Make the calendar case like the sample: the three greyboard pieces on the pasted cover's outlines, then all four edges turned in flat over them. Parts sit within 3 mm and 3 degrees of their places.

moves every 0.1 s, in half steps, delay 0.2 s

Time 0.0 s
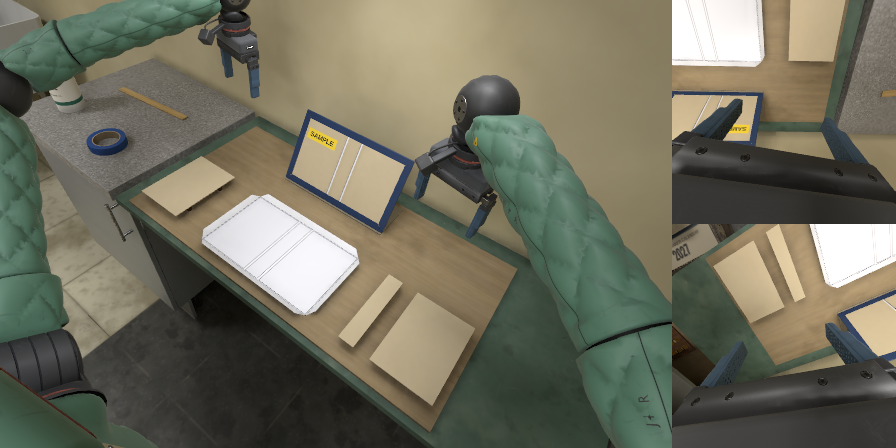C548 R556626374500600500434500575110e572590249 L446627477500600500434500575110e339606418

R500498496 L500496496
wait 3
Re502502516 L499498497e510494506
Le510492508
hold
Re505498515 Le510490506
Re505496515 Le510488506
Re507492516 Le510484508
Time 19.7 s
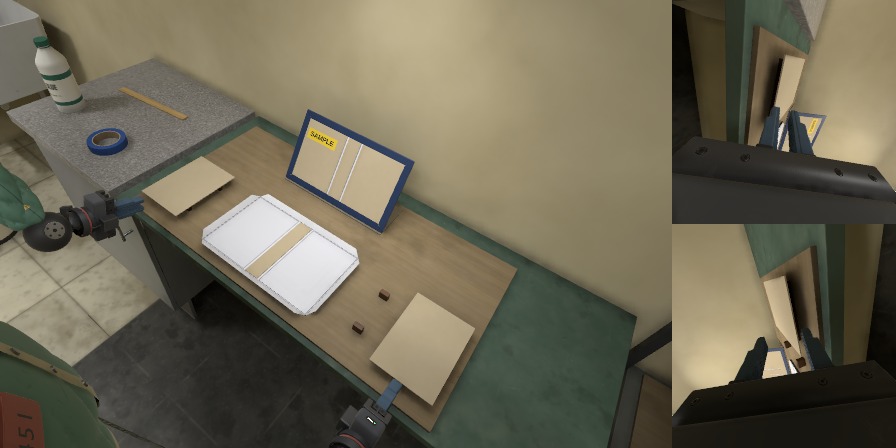C548 R539688315556531577481595475048e591616196 L384689430556530577518405524014e289565401

hold
L500494496
hold
L500494496
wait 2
R502502501506500496466 L504502501506500496500
R505508504510500491500 L507508505510500491500
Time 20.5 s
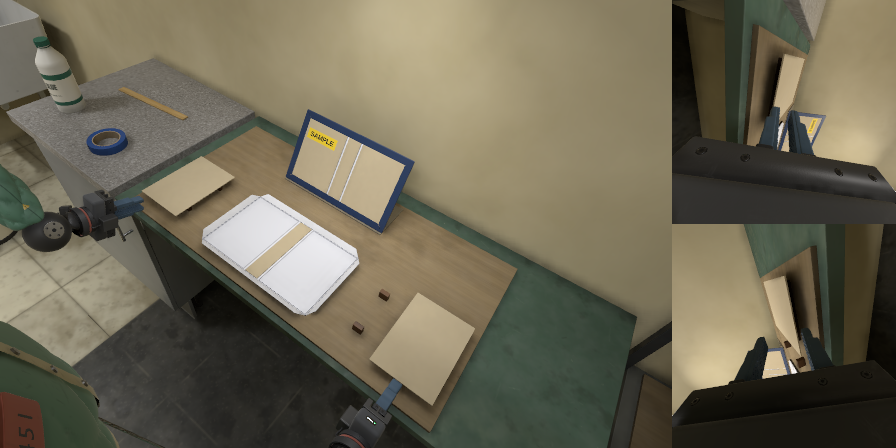C548 R539688315556531577481595475048e591616196 L384689429556530577518405524014e288564401

R508516507515500489500 L510512506515500489500
R507516509519500486500 L510512508518500488500
R507518509519500486500 L510514508519500486500
R507516509519500486500e490526524 L508512507519500486500
R511516511520500487500e491524527 L512512509519500486500
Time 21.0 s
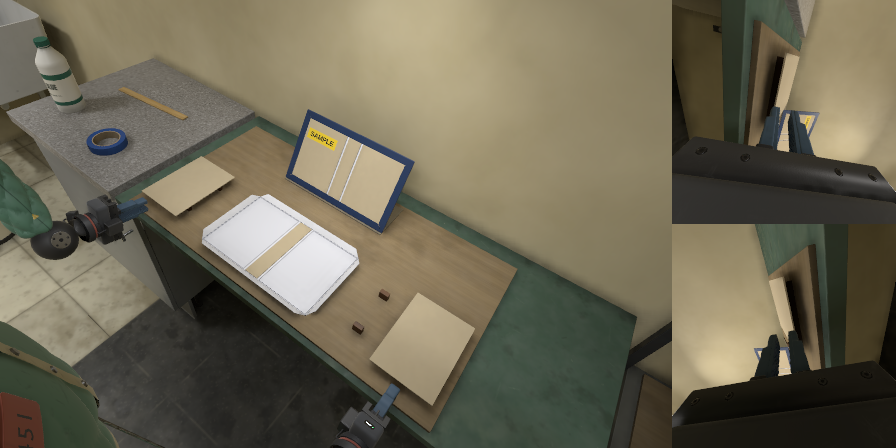C548 R540691318558517579490599486014e589623199 L386692431558517579510401514014e296574407

R512514513518500488500 L514512514518500488500
R518510520512500492500 L517508522512500492500
R522502526 L521500528506500496500
R522500526 L522496526
R517498522e504496521 L517496522
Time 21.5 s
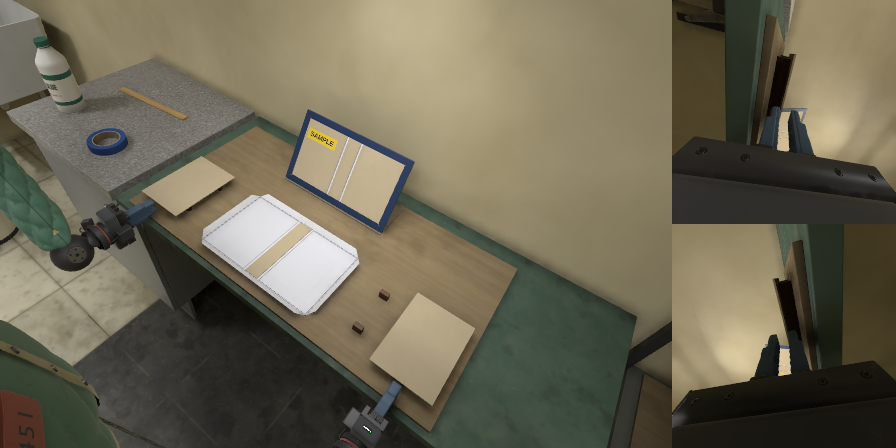C548 R544695322559500581500600500014e587627204 L389695436559500580500400501014e303583413

Re503496519 L509498510
R503496503
L499496497
hold
R500498496501500498486 L499496497500500500486
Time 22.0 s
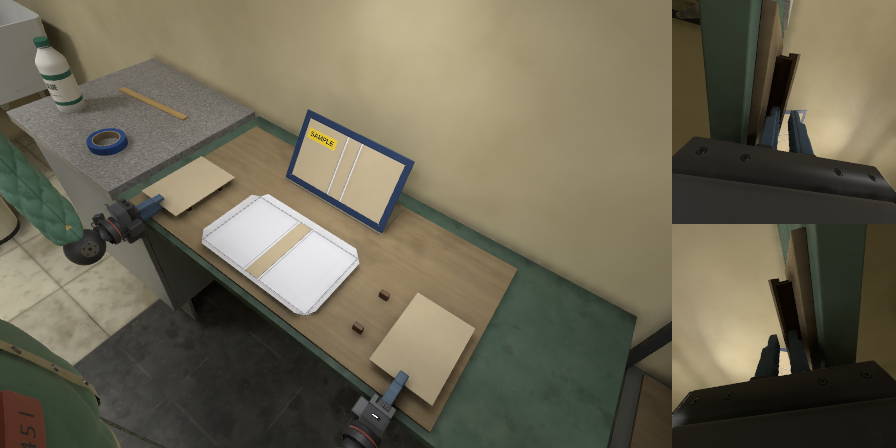C548 R547695326559500581500600500014e588627206 L392695440559500580500400500014e304584413

hold
R499498497500500500500
hold
hold
hold
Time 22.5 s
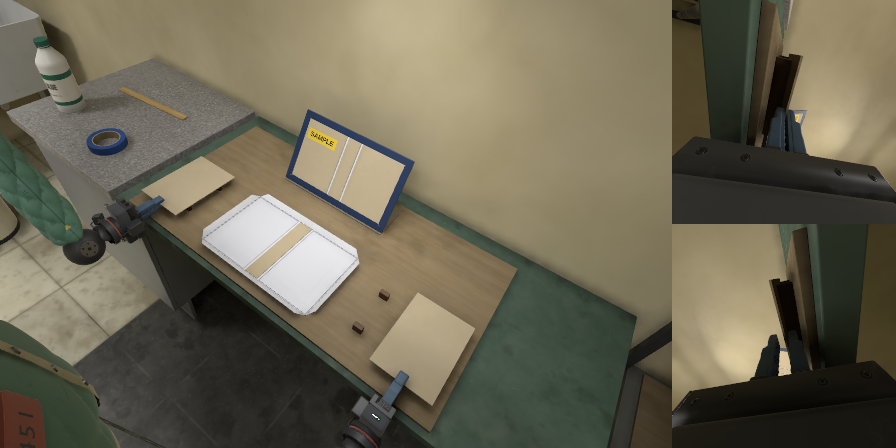C548 R547695326559500581500600500014e588627206 L392695440559500580500400500001e304583413

hold
hold
R499494497 L501494496
R491482505 L505484493
R479470515 L513474488
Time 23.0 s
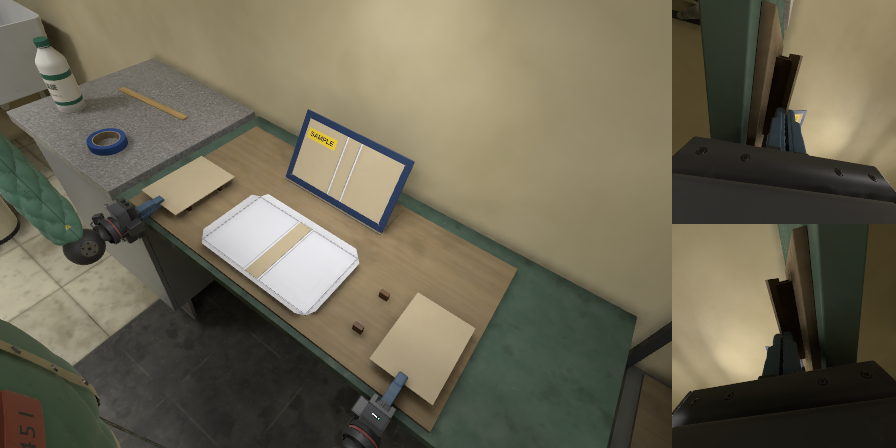C548 R547695326559500581500600500001e588627206 L392695440559500580500400501001e304583413

R452470533499500502500e497514546 L530470478499500502500
R429478549497500503500e488530573 L551474464
R415484563497500503500e480540589 L565480455497500503500
R412490568495500502500e471546594 L574486450494500504500
R413492566494500504500e467544592 L575490448494500504500
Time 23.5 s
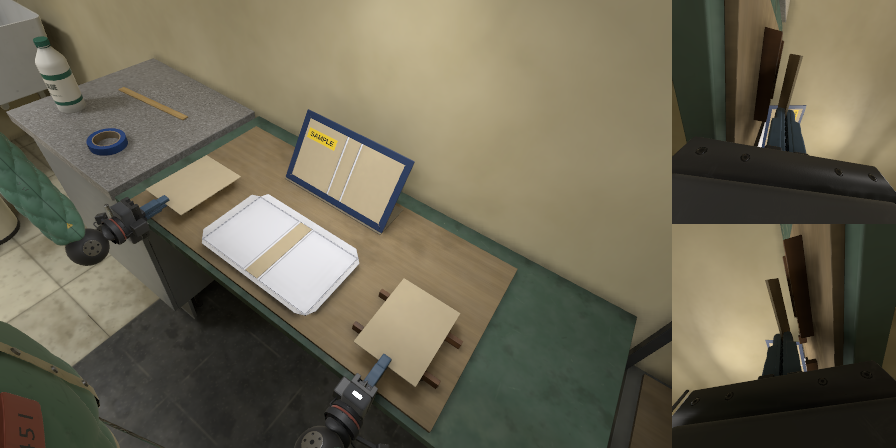C548 R534690337559503581498600498001e585632218 L402690434559503581502400502001e304583414

R411492566494500504500e463546593 L576490444494500504500
R410492563496500505500e458542593 L574490445494500504500
R410492563496500505500e454542594 L574490445494502504500
R411490566494500504500e450538592 L575490446496502505500
R411492566494500504500e446538592 L575490446496500505500
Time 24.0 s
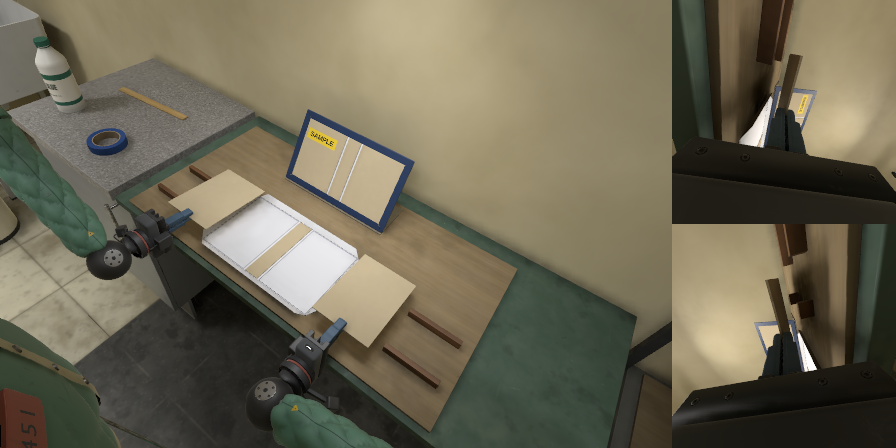C548 R511688354559509580494600493001e576643241 L421688421559510580506401508001e313591418

R411492566495498502500e442534591 L572494449495500502500
R418498560497498503500e441532582 L564498454495500502500
R427502553497500503500e444528570 L554502461497502503500
R437504544497500503500e448524559 L544504466
R454504529497500503500e461518543 L529504475499500502500
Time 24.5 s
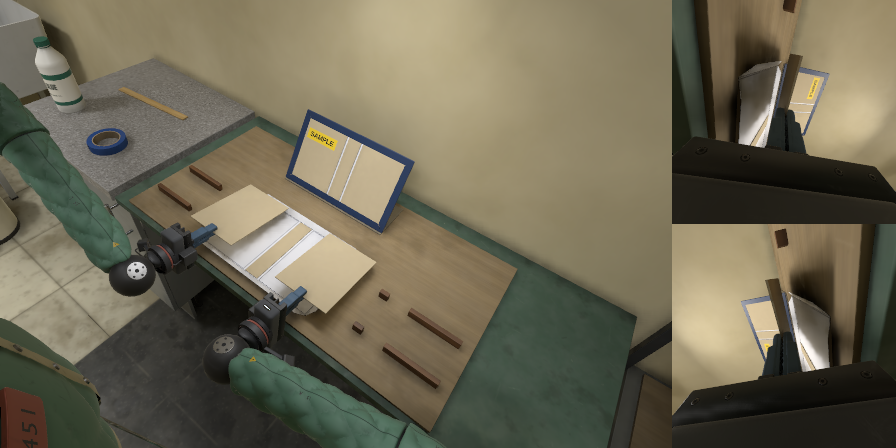C548 R490688371559515580491599488001e561652262 L438688409559516579509401513001e326602423

R471502519e474510526 L520502482
R486500507 L510498491
hold
hold
hold
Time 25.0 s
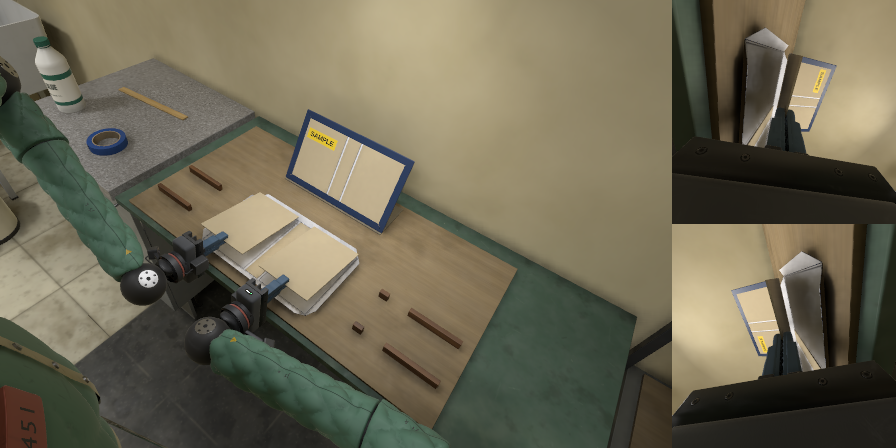C548 R483689376559517579490599486001e555655268 L443689406558517579510401513001e331606424

R501504498 L500504496498500499500
R501512498 L500512496
R499514497 L501514496500500500500
R499510497 L501510498
R501504498 L499504497
R501502496
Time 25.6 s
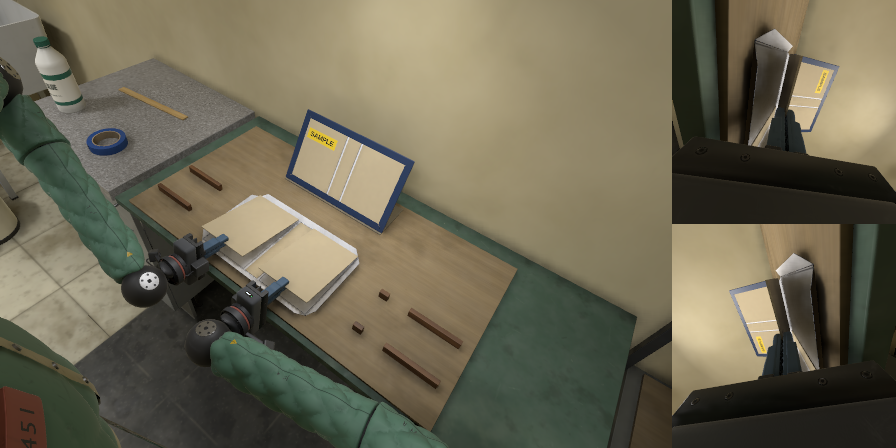C548 R483692376558517579490599486001e555656267 L443692406559517579510402514001e332607424

L500498496
hold
hold
hold
R499496497500500500517 L499498497500500500517
hold
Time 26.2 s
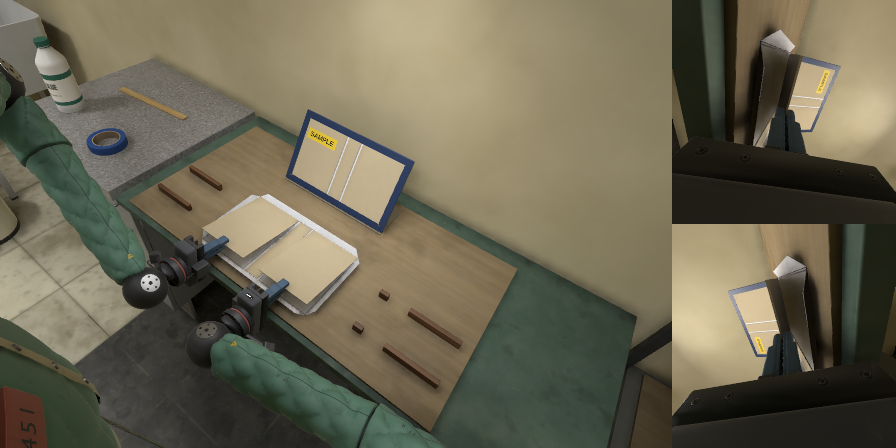C548 R483693376558517579490599486001e554656267 L443693405559518579510402514001e332608424

hold
hold
hold
L501496498
R501500498494500504500 L501500498494500504500
R499504497484500513500 L499506497484500513500e498480506
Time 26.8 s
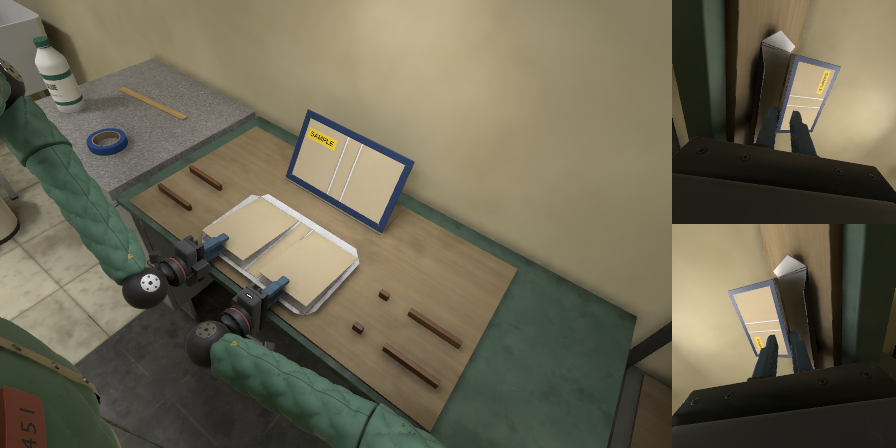C548 R483693376558517579490599486018e554656267 L443693405559518579510402514018e332608424

R498508495475500518500e508496497 L498510495475500518500
R496512494472500521500e507496499 L498508495472500521500
R497508492472500521500 L497506492472500521500
R494508489473500519500 L494506489473500519500
R493502486476500516500 L494502487476500516500
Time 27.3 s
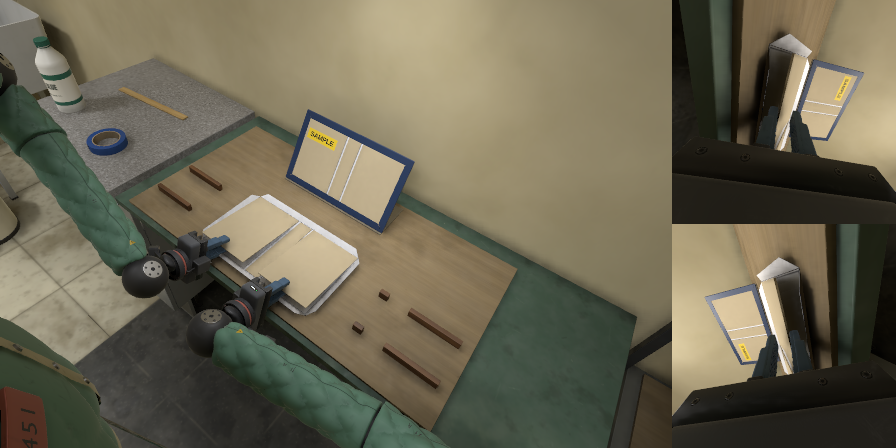C548 R482696376554541573475591467018e556656266 L442695405554542573525409533018e329601425

R493500486481500514500 L493500486481500514500
R493496486484500513500 L493496486484500513500
R492490488484500513500 L493490486484500513500
R499486491485500511500e507488505 L493486495485500511500
R512486496485500511500 L494486510485500511500
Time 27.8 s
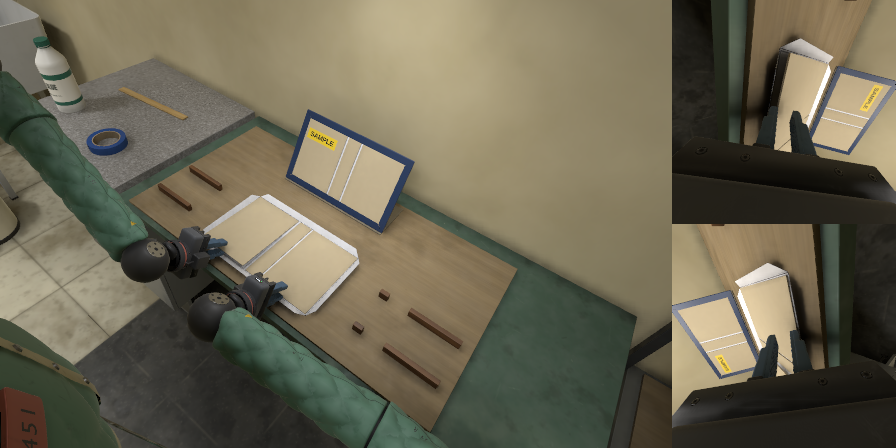C548 R480696373547560564464580452018e556657264 L440696402547560564536420548018e326596425

R530486501482500512500 L493486527482500512500
R544482503476500516500 L493484540476500516500
R556480505472500521500 L490480552472500521500
R559484504470500522500 L488482556470500522500
R557492503469500524500 L488490556469500524500
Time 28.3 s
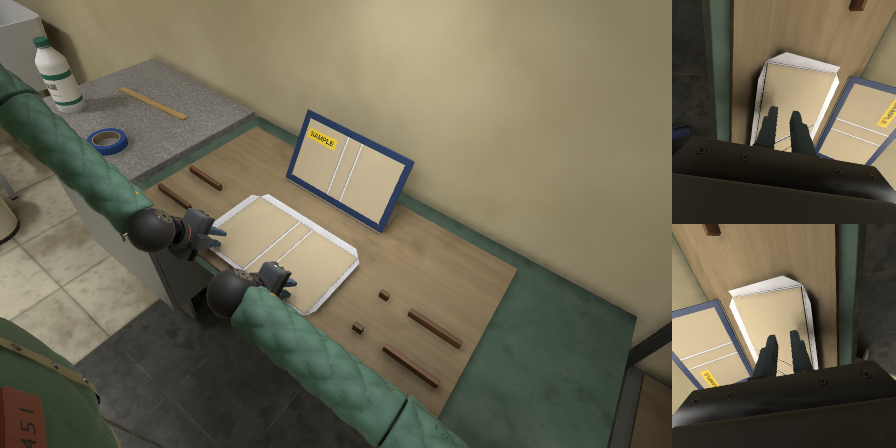C548 R489692374538577551454564438018e562651262 L438692410538577551546436562018e318585422

R559498504469500524500 L488498556467500523500
R559506504470500522500e523474501 L487506553467498523500
R559508504470500522500 L487508555469498524500
R557510503469500524500 L487510553469500524500
R557508503469500524500 L488508551470500522500e535494520
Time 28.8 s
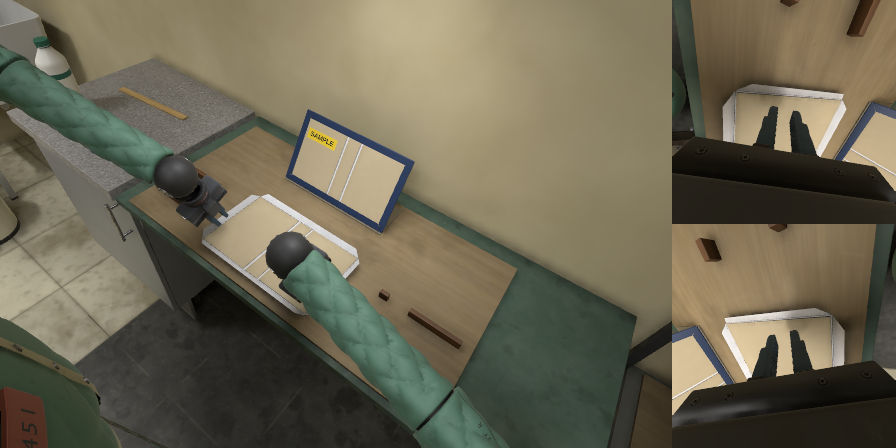C548 R504693375520594527444534424018e569645260 L436693425519594527556467576018e315579422

R551508503470500520500 L488506547470500520500
R545506501475500518500 L490504541475500518500
R532504500481500514500 L493504529480500513500
R524500499487500510500 L494500519487500510500
R513498499491500505500 L496498509493500508500
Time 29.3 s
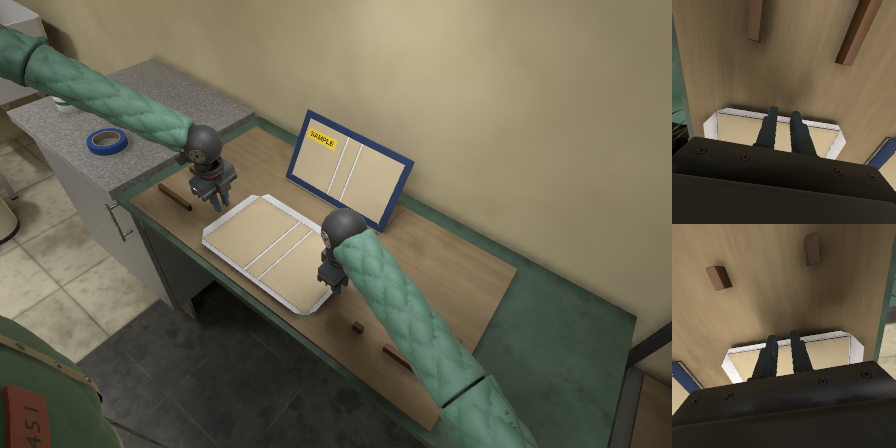C548 R516696377502600504441504420018e571641261 L433696438503600504559495580018e321578425

L498496499497500503500
L499496497
hold
hold
hold
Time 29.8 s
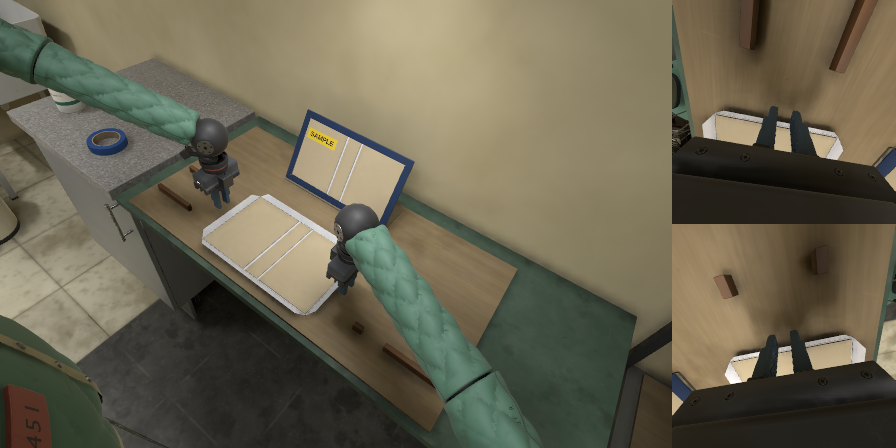C548 R518696377500600500441500420018e571641261 L433695439500600500559500580018e323578426

hold
R501498498
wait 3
R498512499500500500482 L501512496500498500482
R497526501 L503526497
R495528502 L506528496
R495516502 L507516494
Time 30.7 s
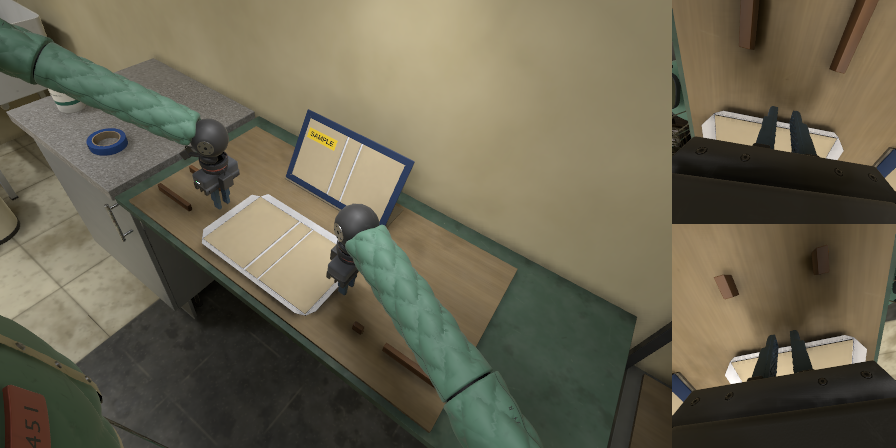C548 R518698377500600500441500420018e570642262 L433698439500600500559500581018e324580427

R490506503 L508506490
R488500504 L509498488
R488490504 L509490488
R490486503 L508484490
R490484504 L511484489
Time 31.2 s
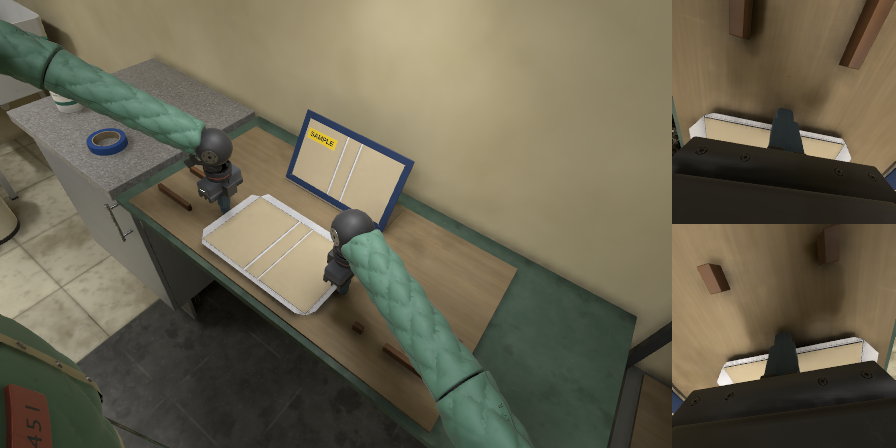C548 R516701379500600500441500420000e568643263 L435701438500600500559500581000e326581428

R486488507 L513486488
R483492510 L517492485
R483496510 L519496486
R481502510 L517502483
R481506510 L517506485
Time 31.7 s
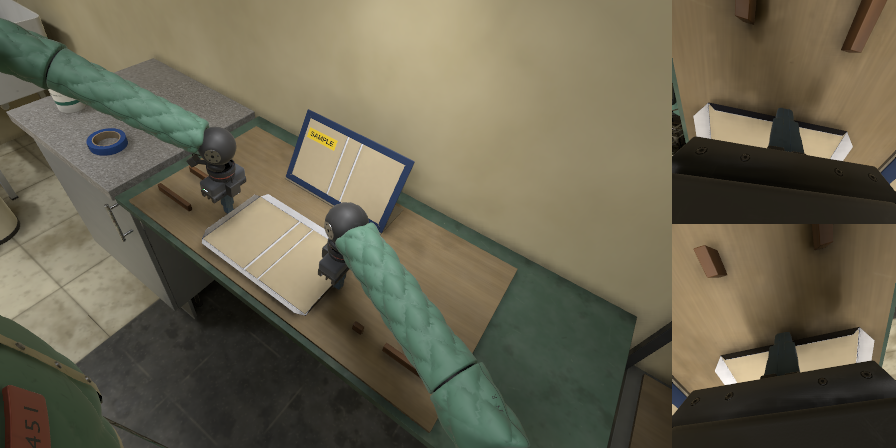C548 R513699381500600500441500420000e566643267 L438699435500600500559500581000e329581429

R486508507 L512508487
R492508503 L508506490
L504504495
R496498499 L502496494
R496484505 L502482490
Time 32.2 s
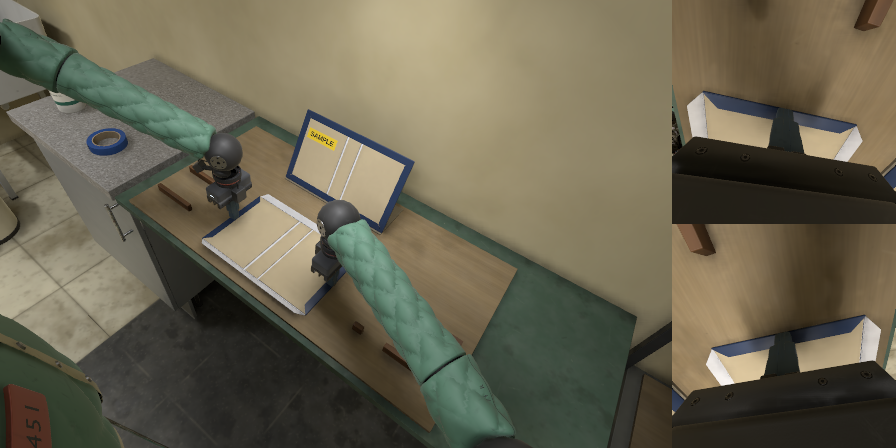C548 R509701384500600500441500420000e564644269 L442701433500600500559500581000e332583430

R496468516 L504470480e505488504
R491466544 L510468454
R484476571 L516478422
R481486591 L518488402
R480490598 L519492398
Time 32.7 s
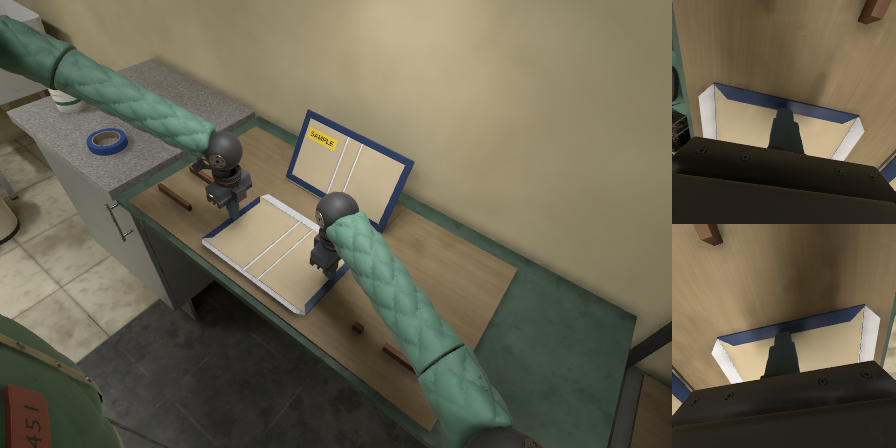C548 R508696390500600500441500419000e561642278 L443696427500600500559500581000e332581430

R479494601 L521492394
R480492600 L522494392
R481492596e436470591 L520494396e552520516
R481492591 L520494400e553518517
R484492582 L518494412
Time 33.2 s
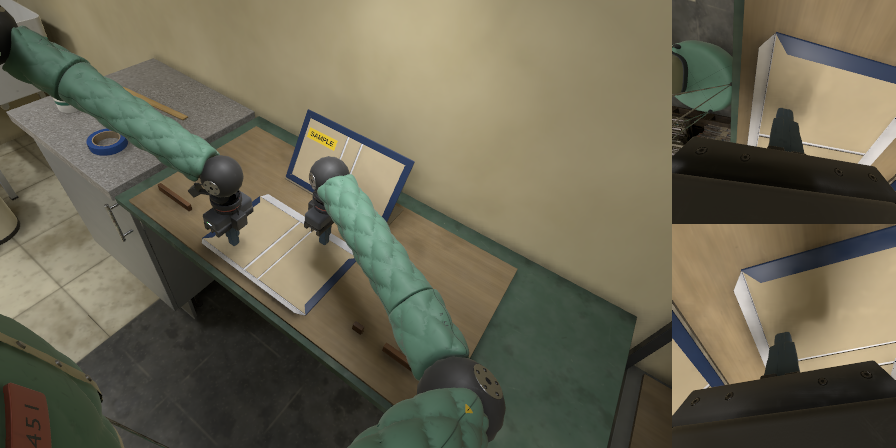C548 R503695416500600499441499420000e547636300 L448695401500600500559500581000e341586433

R487494564 L513494430
R489494543 L508494447
R493498527 L505500465
R496516509 L505518483
R496532499 L504534495
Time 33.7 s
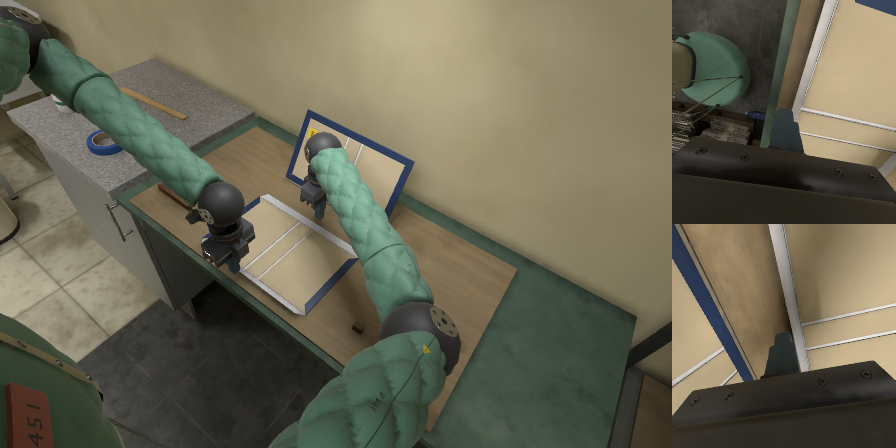C548 R499694434500600499441499420000e536631313 L452694383500600500559500581000e349590435

R497532492 L503532503
R497520492 L503520503
R494508489 L507508505
R493498486 L508500507
R491488486 L506490507
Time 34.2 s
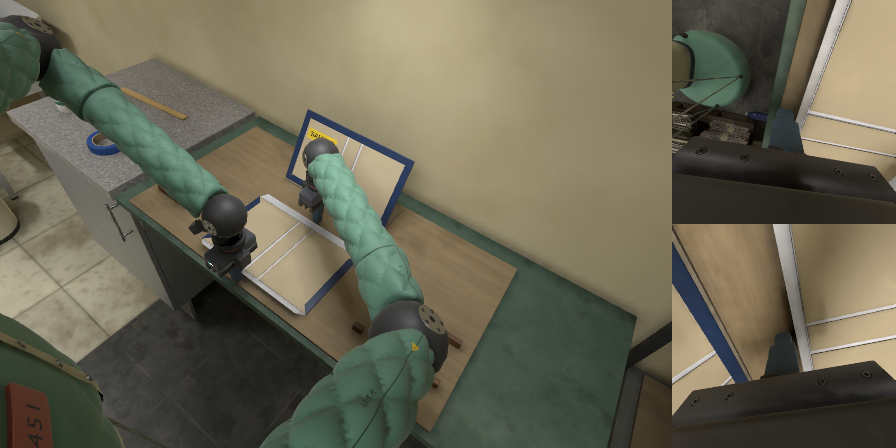C548 R498701434500600500441500420000e534634312 L453701383500600500559500581000e352593435

R492484488 L506484507
R491484486 L508484507
R490486483 L511488511
R490492481 L512492513
R487496480 L513496516e513490505
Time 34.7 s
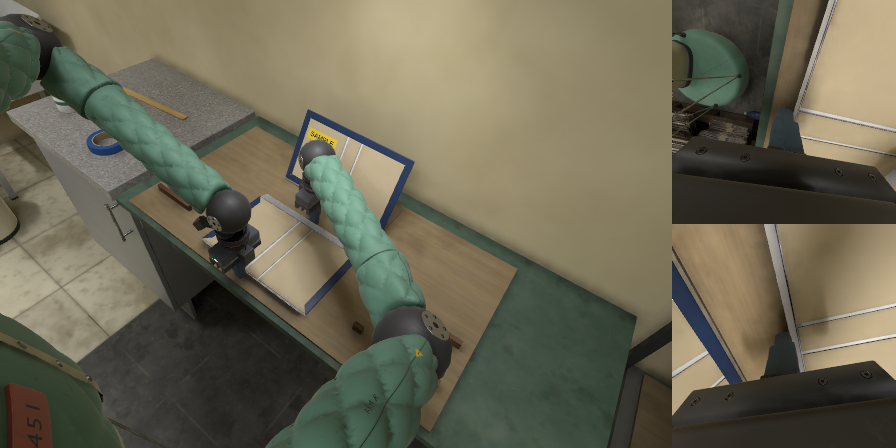C548 R496699431500600500441500420000e536635310 L455699385500600500559500581000e352592435

R487502480 L513502516e516496504
R487506480 L513506516
R491510484 L507510509
R492508488 L504508506
L502504501
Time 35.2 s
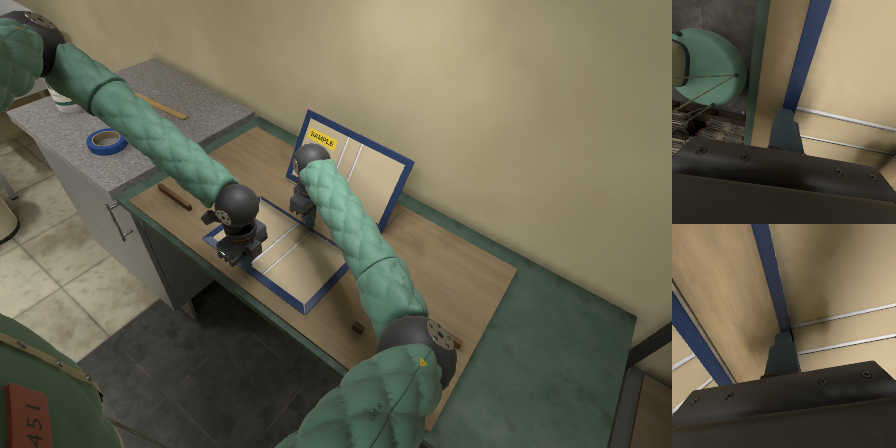C548 R493700427500600500441500420000e537638308 L458700390500600499559500581000e354592436

L501498498
R499486497 L501486498
R499474497 L501474498
R501476498e497484512
R501488496 L499490497
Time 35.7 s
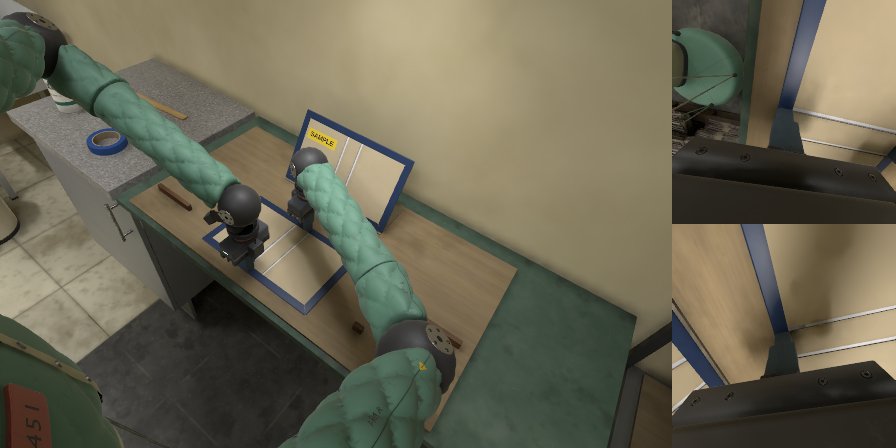C548 R492700426500600500441500420000e538637308 L459700390500600500559500581000e354591436

L500496496
hold
hold
R499496497
hold
R497494497
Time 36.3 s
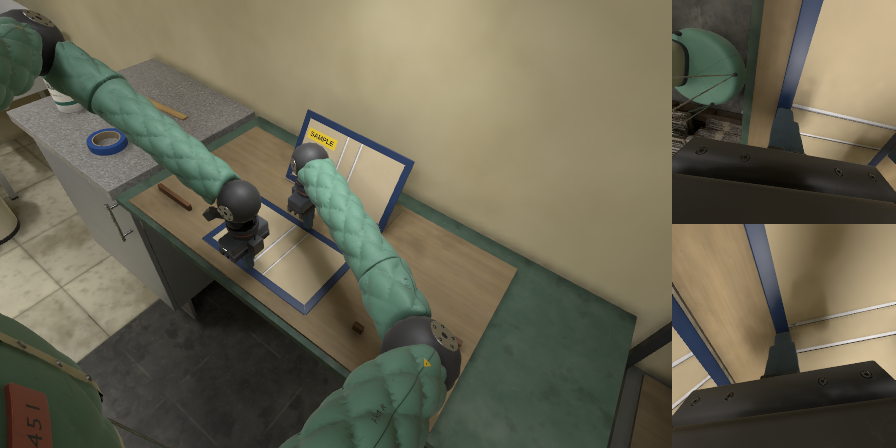C548 R492698426500600500441500420000e538636308 L459698390500600500559500581000e354591436

hold
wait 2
R505482493500498500540 L495482502502500501540
R513464488500498500540 L486464507502500501540
R526442478502500501540 L474444516500500500540
R537432467500500500540 L461434523500500500540
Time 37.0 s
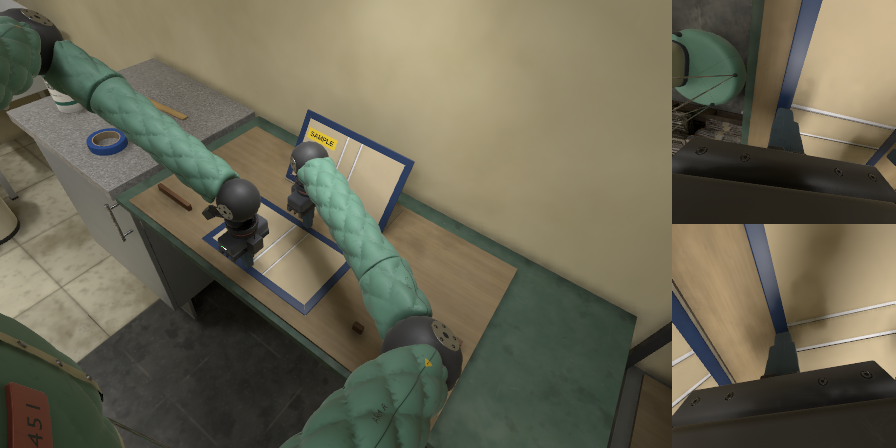C548 R493694425500600500441500419000e540635307 L457695392500600500559500581000e351589436

R551432458500500500540 L447434535500500500540
R565440451500500500540 L435440543500500500540
R568452448 L432450546500500500540
R568454449 L432454546500500500540
R556464456 L444462538500500500537
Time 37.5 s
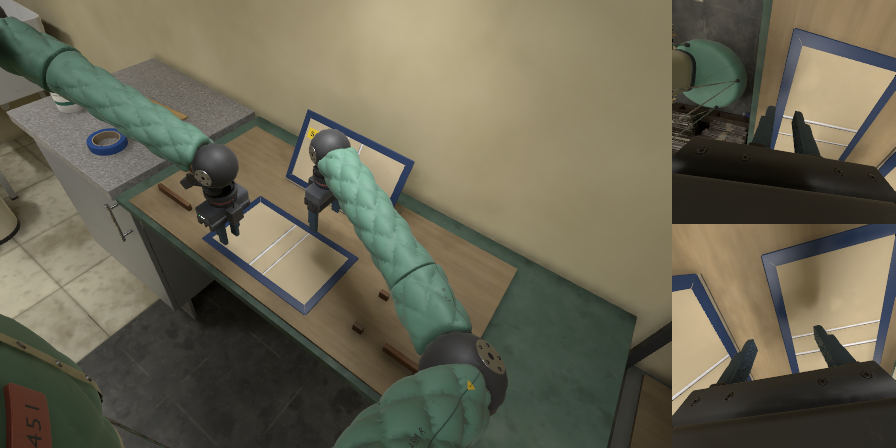C548 R507679415500600501441501419080e554631297 L444680401500600500559500581043e329580429

R546468465e530482478 L455468532
R533478472 L467478523
R523484481 L477486514
L489492506
R504494495
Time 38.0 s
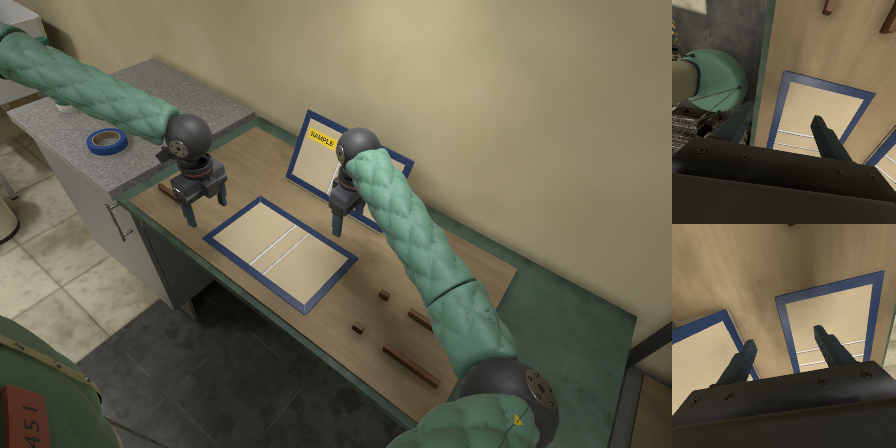C548 R518673407500600500441500419080e563628289 L433673409501600500559500581080e315575422

hold
hold
hold
hold
L500496496
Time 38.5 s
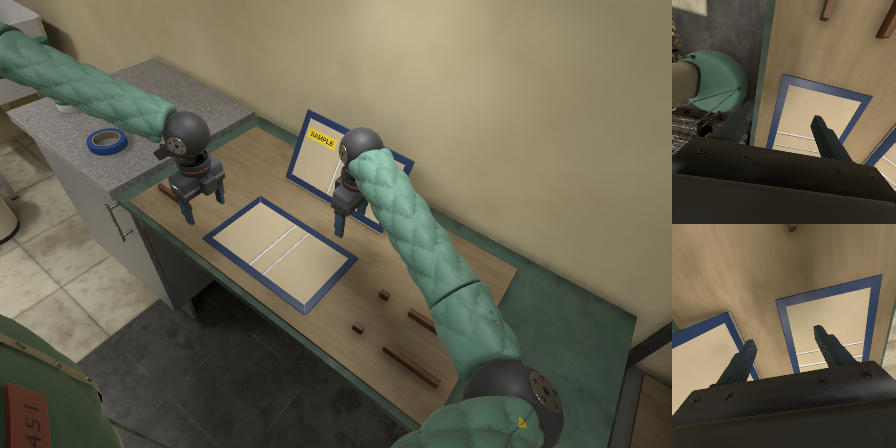C548 R518672407500600500441500419080e564628288 L432673410500600500559500581080e314575421

hold
hold
hold
hold
hold
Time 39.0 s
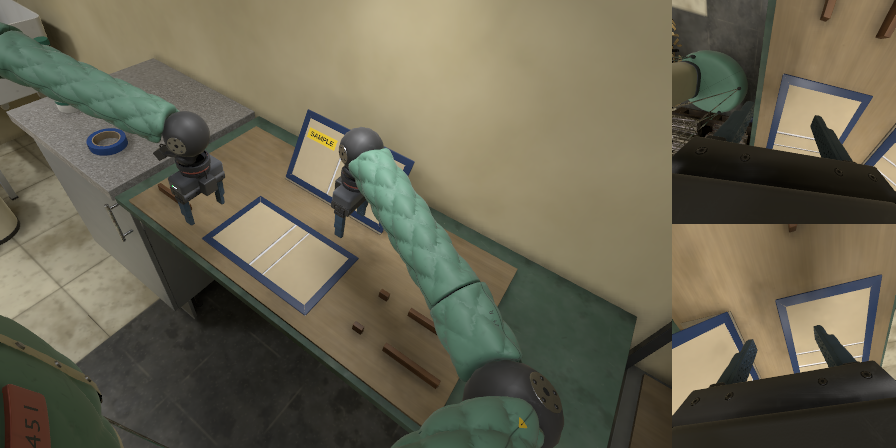C548 R518672407500600500441500419080e564628288 L432673410500600500559500581080e314575421

done
